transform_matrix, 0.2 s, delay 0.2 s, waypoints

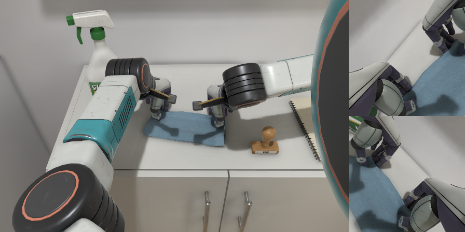R 491 -294 20, 0 0 -100, 82 -58 0, 15, tips 15 32 122, 21 63 123, 4 61 123, -13 62 119, -28 62 108. L 609 -214 20, 0 0 -100, -44 90 0, 18, tips 15 -31 122, 21 -66 123, 4 -62 123, -13 -63 119, -28 -62 107. Camera 161 149 589, 52 -47 -71, -69 -72 -3
right matrix: 0.575 0.818 -0.001 0.491 0.818 -0.575 -0.002 -0.294 -0.002 0.000 -1.000 0.020; gripper: 0.015; thumb: 0.015 0.032 0.122; index: 0.021 0.063 0.123; middle: 0.004 0.061 0.123; ring: -0.013 0.062 0.119; little: -0.028 0.062 0.108
left matrix: -0.899 -0.437 0.002 0.609 -0.437 0.899 -0.002 -0.214 -0.001 -0.003 -1.000 0.020; gripper: 0.018; thumb: 0.015 -0.031 0.122; index: 0.021 -0.066 0.123; middle: 0.004 -0.062 0.123; ring: -0.013 -0.063 0.119; little: -0.028 -0.062 0.107

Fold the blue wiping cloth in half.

right matrix: 0.574 0.819 -0.002 0.487 0.819 -0.574 -0.003 -0.291 -0.004 0.001 -1.000 0.017; gripper: 0.004; thumb: 0.015 0.037 0.121; index: 0.021 0.057 0.121; middle: 0.004 0.052 0.123; ring: -0.013 0.054 0.119; little: -0.028 0.054 0.107
left matrix: -0.900 -0.437 0.001 0.606 -0.437 0.900 -0.003 -0.209 0.001 -0.003 -1.000 0.019; gripper: 0.005; thumb: 0.015 -0.036 0.122; index: 0.021 -0.060 0.122; middle: 0.004 -0.054 0.123; ring: -0.013 -0.054 0.119; little: -0.028 -0.059 0.107
